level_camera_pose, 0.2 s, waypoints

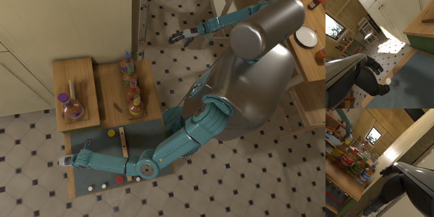R 242 982 720, -47 88 -11, -86 -48 -19, 96, tips 15 -12 123, 21 106 124, 4 106 125. L -297 1112 57, 0 100 -1, 100 0 10, 43, tips 15 -18 124, 24 -76 126, 7 -76 125. Base. Camera 1194, 14 94 30, 99 -15 0
R560745430453588489414452481096t500500500i500500500m500500500 L426778264500600499600500510043t500500500i500500500m500500500 B500500500

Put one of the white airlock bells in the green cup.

R560746430 L426779264500600499600500510043t500500501i500501500m500500501
